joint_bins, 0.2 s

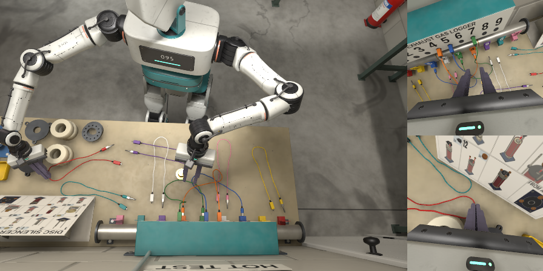R joints 74 55 -92 50 111 -53 -47, 616 -464 44, 36 23 -90, 56 -83 1, 2. L joints 118 40 -109 105 88 -73 64, 546 171 281, 43 -1 -90, -2 -100 0, 29. Torso joints 357. Base. Camera 692 161 1214, -33 3 -94, -17 98 9

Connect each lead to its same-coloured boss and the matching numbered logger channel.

121 118 133 105 135 126 112 0 128 128 128 128 128 128 128 57 128 128 128 128
